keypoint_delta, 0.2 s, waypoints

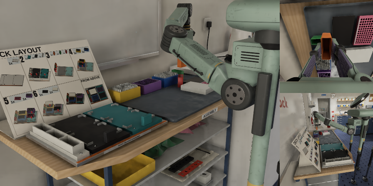R 222 280 1526, 0 100 1, 69 1 -72, 25. Base. Camera 403, -1 29 96, 100 2 0

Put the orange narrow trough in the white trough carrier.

R461498449506501490498499506 B500500500
